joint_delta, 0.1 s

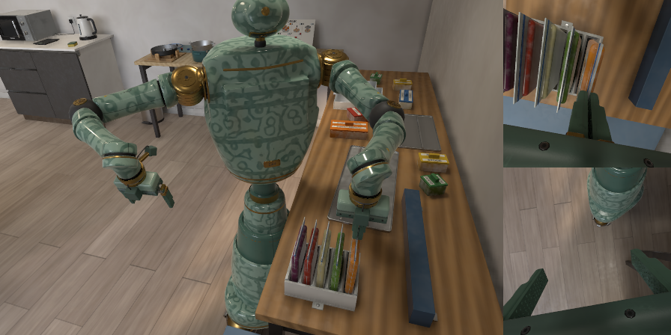R joints 51 83 -53 115 144 -124 100, 294 -398 1094, -31 14 -94, 42 91 0, 110. L joints 82 11 -75 57 118 -124 57, 559 109 1083, -8 5 -100, 50 87 0, 2. Torso joints 447. Base. Camera 1111 -244 1702, -82 15 -55, 21 98 -6

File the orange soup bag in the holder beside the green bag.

R500500500501500500501500 L486514505528475523492498
